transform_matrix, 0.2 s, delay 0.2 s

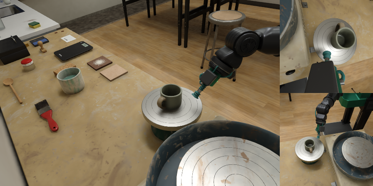R 502 623 159, 26 58 -77, 94 3 34, 40. Camera 232 1005 560, 64 -44 -63, -63 -77 -11
matrix: -0.223 0.940 0.260 0.502 0.811 0.031 0.584 0.623 0.541 0.341 -0.769 0.159; gripper: 0.040

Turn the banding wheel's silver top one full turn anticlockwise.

matrix: -0.130 0.956 0.261 0.504 0.807 -0.051 0.589 0.617 0.576 0.288 -0.765 0.151
